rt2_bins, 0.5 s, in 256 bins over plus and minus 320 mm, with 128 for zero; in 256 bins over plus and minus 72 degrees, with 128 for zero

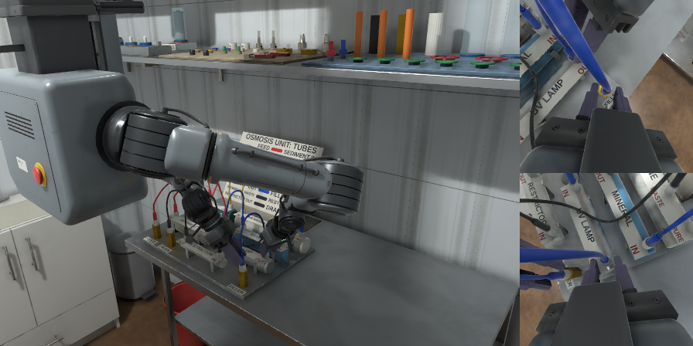R 487 -97 944, 15 56 -81, 97 -25 0, 30. L 392 -65 949, 29 -49 -82, -86 -51 0, 30. Base. Camera -338 -838 1615, 69 64 -35, 67 -74 -3

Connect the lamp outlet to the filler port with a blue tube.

0 124 118 147 128 128 128 173 123 137 147 128 128 128 173 128 128 128
